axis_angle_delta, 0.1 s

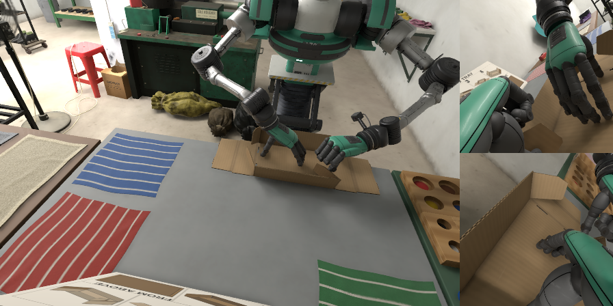R 499 -53 817, 1 1 -100, -4 100 1, 96, tips 15 -12 123, 21 104 125, 4 106 126, -12 107 121, -28 104 102. L 566 45 860, 25 -49 -84, -37 75 -55, 15, tips -3 -11 121, 20 -42 64, 5 -40 64, -9 -38 59, -21 -38 54. Base. Camera 1157 -123 1357, -75 -12 -65, -19 98 5

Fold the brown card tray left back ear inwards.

right position: 0.0 -0.2 -0.7; rotation: -0.95 0.30 -0.05 1.5; thumb: 0.0 0.0 0.0; index: 0.0 0.1 -0.1; middle: 0.0 -0.4 0.1; ring: 0.0 0.0 0.0; little: 0.0 0.0 0.0
left position: -0.5 0.5 -0.1; rotation: -0.07 0.09 -0.99 0.3; gripper: 1.5; thumb: 0.0 0.0 0.0; index: 0.0 0.0 0.0; middle: 0.0 0.0 0.0; ring: 0.0 0.0 0.0; little: 0.0 0.0 0.0
base: 0.0 0.0 0.0
